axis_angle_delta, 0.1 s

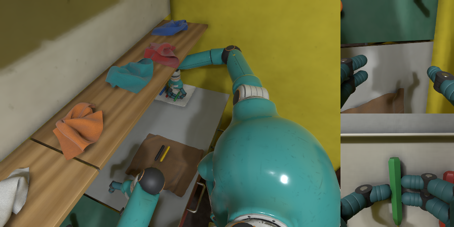R 403 -570 823, 1 0 -100, 99 -16 1, 10, tips 0 -15 129, 12 12 130, -12 12 130. L 437 123 951, 57 0 -82, 80 -20 56, 79, tips 0 49 145, 12 -47 147, -12 -48 147. Base. Camera 155 351 1659, 22 -67 -71, -97 -24 -7

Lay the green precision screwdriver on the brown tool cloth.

right position: 0.0 0.0 0.7; gripper: 0.0; thumb: 0.0 0.3 -0.1; index: 0.0 -0.1 0.0; middle: 0.0 -0.2 -0.1
left position: 0.0 0.0 0.0; rotation: 0.73 0.40 -0.55 0.2; gripper: 7.9; thumb: 0.0 0.0 0.0; index: 0.0 0.0 0.0; middle: 0.0 0.0 0.0
